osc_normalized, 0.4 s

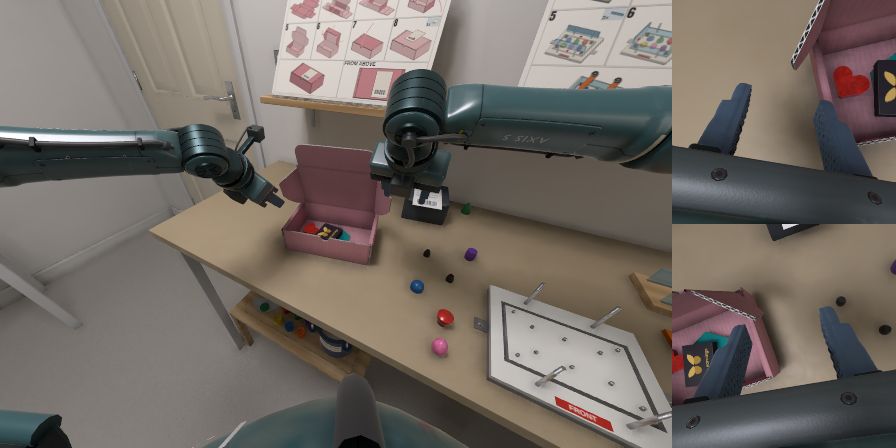R 507 -102 186, 55 -20 -81, -36 -93 -1, 57. L 566 196 135, 66 -14 -74, -50 -81 -29, 52. Base. Camera 115 6 411, 78 5 -62, 7 -100 0

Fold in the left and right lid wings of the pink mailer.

[0.015, 0.063, -0.216, -0.395, 0.028, 0.630, 0.04, 0.038, 0.018, 0.016, 0.080, 0.058, -0.046, 0.05, 0.000, 0.000, 0.000]
